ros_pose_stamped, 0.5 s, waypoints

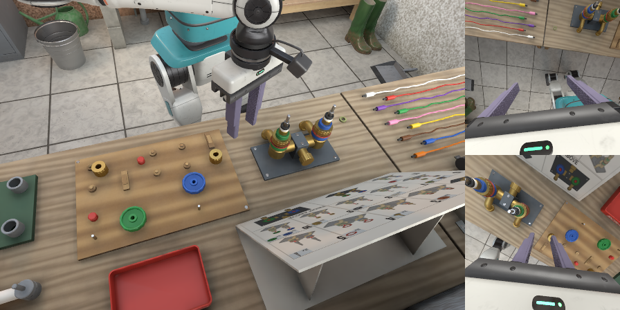R 488 -208 988, 0 0 -100, 15 -99 0, 44. L 341 229 1179, 0 0 -100, 0 -100 0, 128. Base. Camera 771 -459 1429, -43 36 -83, 57 82 6
right_pose: {position: {x: 0.4884, y: -0.2083, z: 0.9881}, orientation: {x: 0.997, y: 0.076, z: 0.002, w: 0.001}}
right_gripper: {position: 0.0436}
left_pose: {position: {x: 0.3412, y: 0.2286, z: 1.1787}, orientation: {x: 1.000, y: 0.000, z: -0.001, w: 0.001}}
left_gripper: {position: 0.1280}
base: {forward: 0.0000, left: 0.0000, turn_left: 0.000}

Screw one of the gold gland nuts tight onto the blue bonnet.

right_pose: {position: {x: 0.4622, y: -0.2550, z: 0.9055}, orientation: {x: 0.978, y: 0.208, z: 0.000, w: 0.003}}
left_pose: {position: {x: 0.3414, y: 0.2285, z: 1.1789}, orientation: {x: 1.000, y: 0.000, z: 0.000, w: 0.000}}
